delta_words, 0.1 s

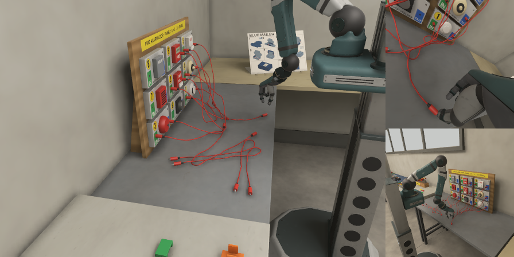R 340 557 1380, 1 100 -3, -56 3 83, 14, tips 15 26 124, 15 67 125, 7 44 74. Base. Camera 1442, -2 45 89, 100 4 0

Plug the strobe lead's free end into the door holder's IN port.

R right 13 down 22 away 8 cw 2 open 1t500500500i500499500m500499500 B500500500
